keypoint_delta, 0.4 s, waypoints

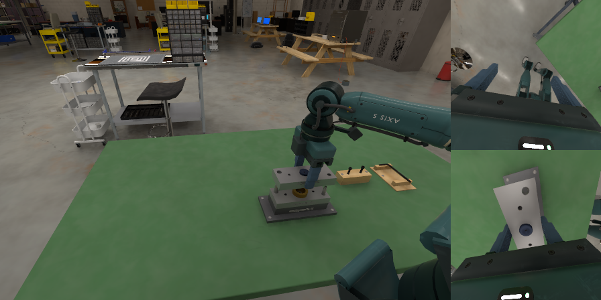R 205 366 421, -1 100 1, 14 1 -99, 58. L -428 160 69, 1 100 -1, 73 0 68, 110. Base. Head -31 34. Camera 1358, 0 56 83, 100 0 0

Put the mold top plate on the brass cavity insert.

R499516490501499490498500513 L500500500 B500500500
